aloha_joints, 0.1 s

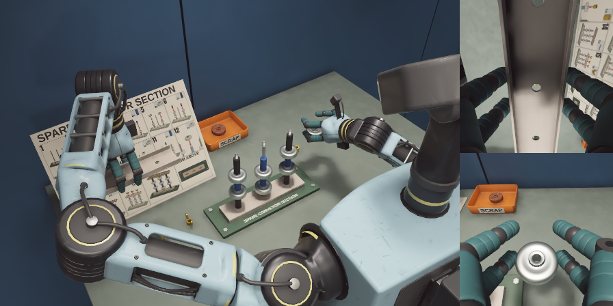R joints 11 32 -26 132 -1 -70 129, 540 -169 171, 90 7 -44, 7 -100 0, 32, tips 19 -24 131, 19 24 131, -19 29 132, -19 -28 132. L joints 126 60 -114 86 -73 98 29, 495 364 276, 0 0 -100, 100 9 0, 50, tips 19 33 131, 19 -33 131, -19 -33 131, -19 33 131. Torso joints 725. Base. Camera -211 439 941, 67 -31 -68, -45 -89 -4
[2.193, 1.044, -1.994, 1.508, -1.279, 1.714, 0.510, 0.44, 0.019, 0.033, 0.131, 0.019, -0.033, 0.131, -0.019, -0.033, 0.131, -0.019, 0.033, 0.131, 0.188, 0.560, -0.448, 2.297, -0.010, -1.215, 2.244, 0.29, 0.019, -0.024, 0.131, 0.019, 0.024, 0.131, -0.019, 0.029, 0.132, -0.019, -0.028, 0.132, 0.725, 0.000, 0.000, 0.000]

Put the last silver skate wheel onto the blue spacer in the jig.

[2.195, 1.045, -1.993, 1.508, -1.279, 1.716, 0.511, 0.31, 0.019, 0.014, 0.127, 0.018, -0.002, 0.121, -0.020, -0.003, 0.121, -0.020, 0.003, 0.122, 0.353, 0.477, -0.470, 2.387, 0.035, -1.470, 2.195, 0.29, 0.019, -0.024, 0.131, 0.019, 0.024, 0.131, -0.019, 0.004, 0.124, -0.019, -0.004, 0.124, 0.725, 0.000, 0.000, 0.000]
